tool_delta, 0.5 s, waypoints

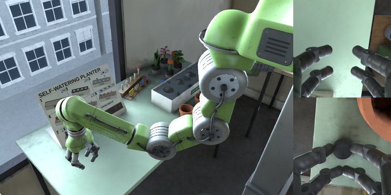R 561 917 1339, 7 99 13, -89 0 46, 21, tips 18 -18 146, 18 19 146, -18 6 142, -18 -5 142. L -236 746 579, 0 100 0, -68 0 -73, 28, tips 18 22 146, 18 -22 146, -18 -22 146, -18 22 147. Base. Camera 1744, 0 61 79, 100 0 0

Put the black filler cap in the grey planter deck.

R497504465500500500485t500513496i500480493m500494498r500505498 L500500500502501500501i500500500m500500500r500500500 B500499500
